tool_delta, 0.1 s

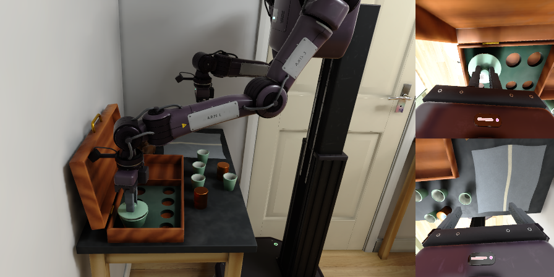R -2 433 1159, 0 100 0, -8 0 100, 110. L -172 523 698, 0 100 0, 6 0 100, 19. Base. Camera 600, 3 41 91, 100 -6 0

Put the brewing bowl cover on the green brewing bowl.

R500500500500500500500 L500500501500500500495 B500500500
